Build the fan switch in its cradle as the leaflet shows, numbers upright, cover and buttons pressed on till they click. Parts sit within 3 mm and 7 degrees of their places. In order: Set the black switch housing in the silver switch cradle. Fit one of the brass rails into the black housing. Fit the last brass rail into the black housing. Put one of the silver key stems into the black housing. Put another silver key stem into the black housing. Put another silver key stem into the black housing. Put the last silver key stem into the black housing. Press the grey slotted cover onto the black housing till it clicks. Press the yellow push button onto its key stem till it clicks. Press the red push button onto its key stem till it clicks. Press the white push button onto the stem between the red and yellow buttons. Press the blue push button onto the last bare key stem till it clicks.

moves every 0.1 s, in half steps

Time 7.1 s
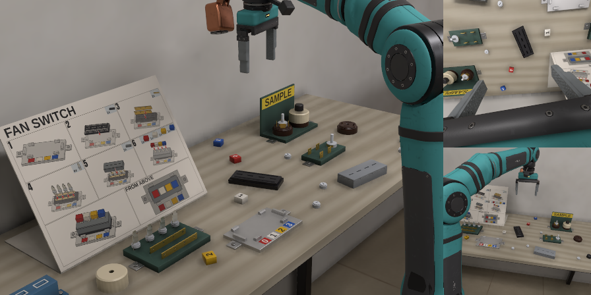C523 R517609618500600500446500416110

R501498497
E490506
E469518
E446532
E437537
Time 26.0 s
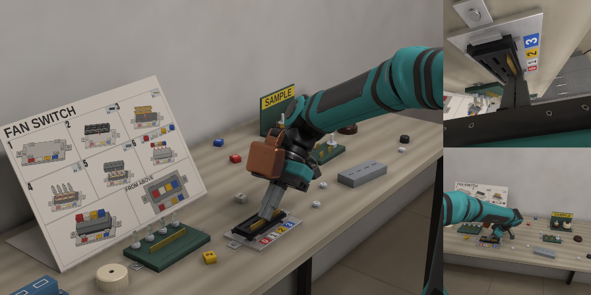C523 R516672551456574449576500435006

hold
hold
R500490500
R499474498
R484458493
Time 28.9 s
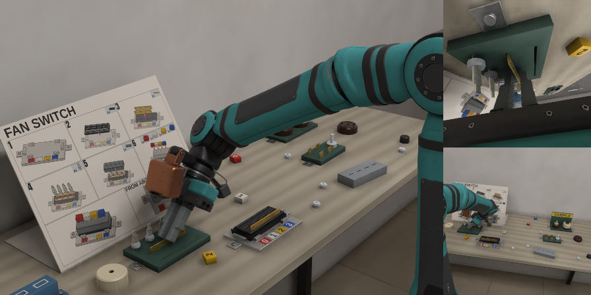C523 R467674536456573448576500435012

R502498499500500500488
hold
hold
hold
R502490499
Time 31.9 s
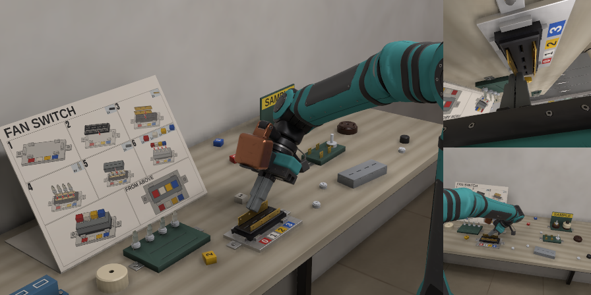C523 R510669556455573448576500435000

R502512499
R500512497
R500510497
hold
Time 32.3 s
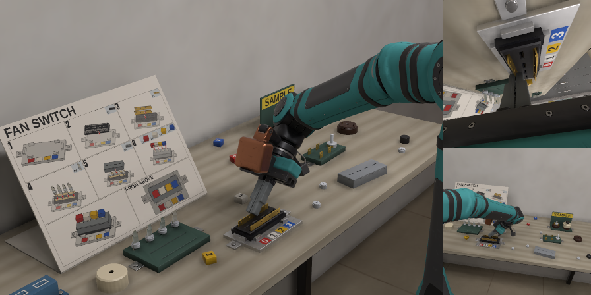C523 R510672556455573448576500435000

hold
hold
R500500497500500500512
hold
hold
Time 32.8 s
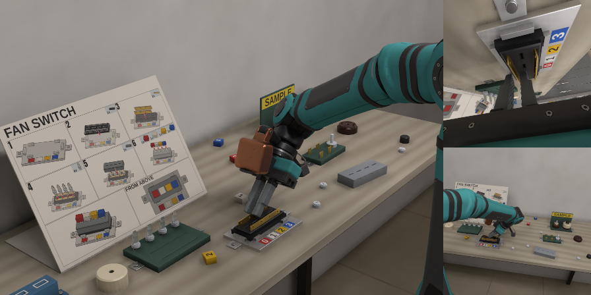C523 R510672556455573448576500435012

R502498499
R502490499
R502478499
R489464496
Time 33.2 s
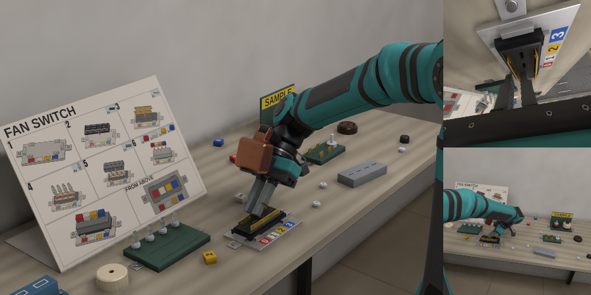C523 R510671556455573448576500435012

R472452495
R441452493
R411460492
R387474488
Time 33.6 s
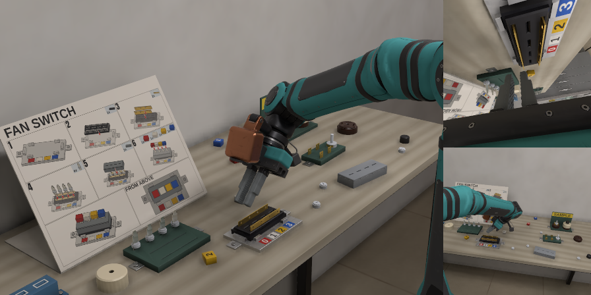C523 R504665556456573448576500435012

R371484487
R366492485
R362496486
R373504487
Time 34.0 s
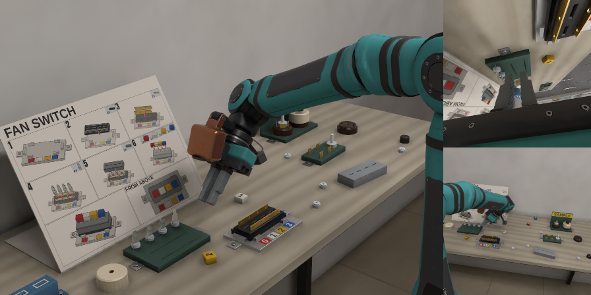C523 R487663554456573448576499435012

R390514488
R421526491
R452534493
R479532497
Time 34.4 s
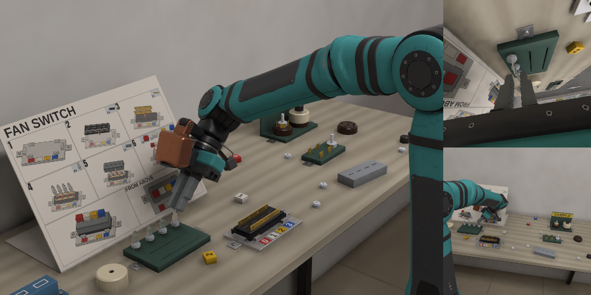C523 R470666552456573448576500435012

R493522498
hold
hold
hold
